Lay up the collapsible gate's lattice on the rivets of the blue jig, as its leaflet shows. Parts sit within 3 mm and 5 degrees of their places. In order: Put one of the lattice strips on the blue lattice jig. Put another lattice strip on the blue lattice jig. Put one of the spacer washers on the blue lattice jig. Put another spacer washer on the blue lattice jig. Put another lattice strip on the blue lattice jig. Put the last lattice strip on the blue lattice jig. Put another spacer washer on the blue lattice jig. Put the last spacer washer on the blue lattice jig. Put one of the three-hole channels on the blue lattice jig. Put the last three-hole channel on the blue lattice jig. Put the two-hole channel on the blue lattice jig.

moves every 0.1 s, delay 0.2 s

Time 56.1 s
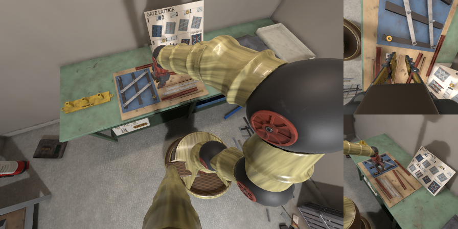C569 R485651358482594528451467581027e544533261

R540498540506510501500
R541499541503510499500
R541499541503510499500
R541499540502510499500
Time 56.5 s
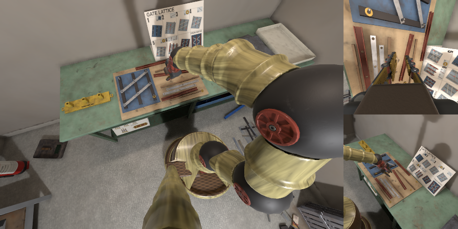C569 R500651374481588543463453580027e546534262

R542499540502510499500
R541499539498510498500
R539500536491509497500
R535501533486508497500
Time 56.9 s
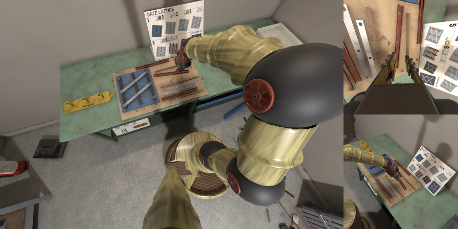C569 R517651391488587547474451583027e546536271

R532505530483508497500
R529509526482507497500
R526515523482507498500
R521519518484507499500
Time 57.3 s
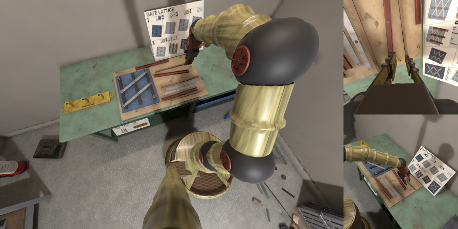C569 R531652405495595532483468593027e546539290

R514521512487505499500
R508518506490504499500
R504514501492503499500
R502507499
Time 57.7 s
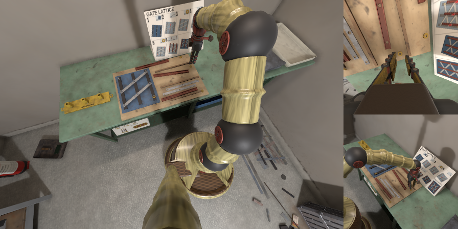C569 R539660413499600508491492599027e547549310

R501503499499501500500
R501499499500500500500
hold
hold
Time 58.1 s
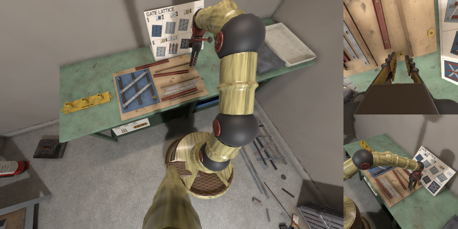C569 R540664413500600500494500600027e547553316

R499505500
R499511500
R499515500
R500513499
